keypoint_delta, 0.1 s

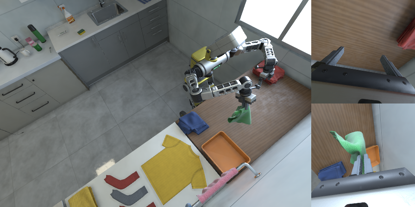R 482 977 495, 22 92 -34, 51 -40 -76, 8. L 783 1144 810, 15 97 -21, 83 0 56, 109. Base. Camera 1345, -12 86 50, 99 14 0

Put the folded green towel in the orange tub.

R524499531500500500495504507 L500500500 B500500500
